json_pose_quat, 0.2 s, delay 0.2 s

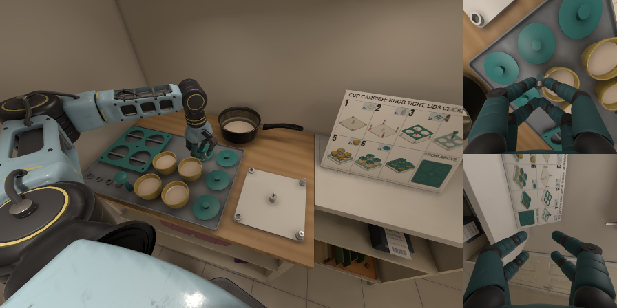R 472 -374 630, 98 8 -21, 20 2 98, 36, tips 19 -26 131, 19 26 131, -19 26 131, -19 -26 131. L 424 351 539, -1 0 -100, -95 32 1, 8, tips 19 12 130, 19 -13 130, -19 -6 130, -19 4 130. Base. Head 32 49. Camera 119 42 1011, 56 34 -75, 52 -85 0
{"right": {"position": [0.472, -0.374, 0.630], "rotation": [0.427, 0.525, 0.572, 0.464], "gripper": 0.036, "thumb": [0.019, -0.026, 0.131], "index": [0.019, 0.026, 0.131], "middle": [-0.019, 0.026, 0.131], "ring": [-0.019, -0.026, 0.131]}, "left": {"position": [0.424, 0.351, 0.539], "rotation": [0.003, 0.584, -0.812, -0.003], "gripper": 0.008, "thumb": [0.019, 0.012, 0.130], "index": [0.019, -0.013, 0.130], "middle": [-0.019, -0.006, 0.130], "ring": [-0.019, 0.004, 0.130]}, "base": [0.000, 0.000, 0.000], "head": [0.550, 0.851]}

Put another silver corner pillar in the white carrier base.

{"right": {"position": [0.472, -0.375, 0.630], "rotation": [0.426, 0.525, 0.572, 0.465]}, "left": {"position": [0.485, 0.260, 0.528], "rotation": [0.002, 0.512, -0.859, 0.001], "gripper": 0.000, "thumb": [0.019, -0.006, 0.122], "index": [0.019, 0.017, 0.113], "middle": [-0.019, 0.021, 0.113], "ring": [-0.019, -0.024, 0.111]}}
